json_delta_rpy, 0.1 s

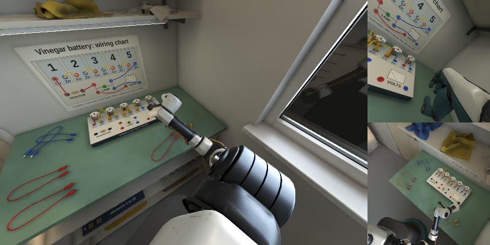R 517 -473 998, 26 -24 -93, 78 -52 35, 12, tips 17 28 106, 18 66 108, 6 43 74, -10 40 66, -21 39 60. Base. Head -50 45. Camera 50 -66 1483, 44 -54 -72, -77 -64 1

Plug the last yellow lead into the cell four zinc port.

{"arm": {"position": {"x": 0.5, "y": -0.6, "z": -0.6}}, "base": {"forward": 0.3, "left": 19.0, "turn_left": -2.8}}
